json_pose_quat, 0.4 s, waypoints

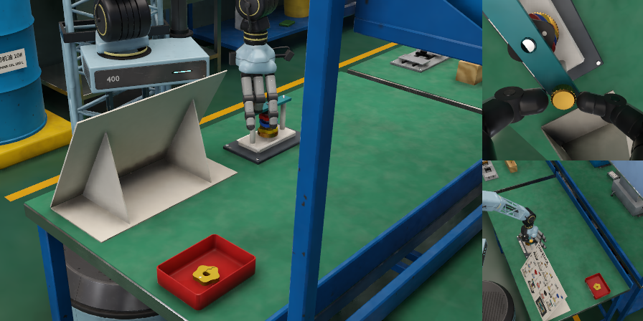R 485 253 978, 2 -1 -100, 99 -14 2, 28, tips 0 -27 157, 30 95 175, 0 24 159, -30 106 171. Base. Camera 1905 -309 1640, -83 31 -47, 34 94 2
{"arm": {"position": [0.485, 0.253, 0.978], "rotation": [0.011, 0.755, 0.656, 0.003], "gripper": 0.028, "thumb": [0.000, -0.027, 0.157], "index": [0.030, 0.095, 0.175], "middle": [0.000, 0.024, 0.159], "ring": [-0.030, 0.106, 0.171]}, "base": [0.000, 0.000, 0.000]}

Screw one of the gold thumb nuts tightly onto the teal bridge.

{"arm": {"position": [0.487, 0.254, 0.978], "rotation": [0.007, 0.465, 0.885, 0.006], "gripper": 0.030, "thumb": [0.000, -0.028, 0.157], "index": [0.030, 0.116, 0.164], "middle": [0.000, 0.026, 0.159], "ring": [-0.030, 0.119, 0.162]}}
